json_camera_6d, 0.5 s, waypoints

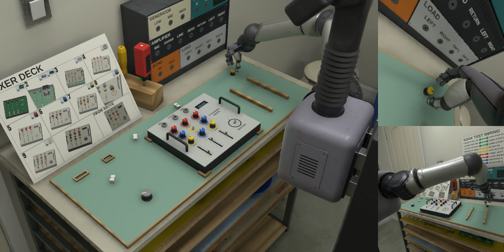R 167 -226 1714, 0 77 63, -42 -58 70, 36, tips 12 15 105, 20 64 106, 6 63 105, -8 34 55. Base. Camera 970, 0 -77 -64
{"arm": {"position": [0.167, -0.226, 1.714], "rotation": [-0.909, 0.266, -0.320, -0.416, -0.576, 0.703], "gripper": 0.036, "thumb": [0.012, 0.015, 0.105], "index": [0.020, 0.064, 0.106], "middle": [0.006, 0.063, 0.105], "ring": [-0.008, 0.034, 0.055]}, "base": [0.000, 0.000, 0.000]}

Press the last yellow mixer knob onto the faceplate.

{"arm": {"position": [0.165, -0.212, 1.725], "rotation": [-0.911, 0.264, -0.318, -0.413, -0.575, 0.706], "gripper": 0.024, "thumb": [0.012, 0.021, 0.105], "index": [0.020, 0.057, 0.106], "middle": [0.006, 0.058, 0.105], "ring": [-0.008, 0.034, 0.055]}, "base": [0.000, 0.000, 0.000]}
